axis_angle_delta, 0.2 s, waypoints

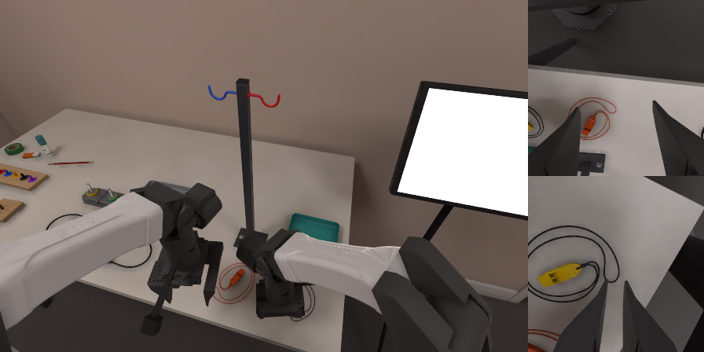R 305 -53 47, -1 -5 -100, -100 -10 1, 17. L 269 180 147, 3 1 -100, -1 100 1, 75. Head 5 42. Camera 37 7 713, 74 6 -68, 8 -100 0

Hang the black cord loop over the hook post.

right position: -0.4 0.0 -1.5; rotation: 0.77 -0.64 -0.02 0.7
left position: 0.0 0.0 0.0; rotation: -0.56 -0.57 0.60 0.1
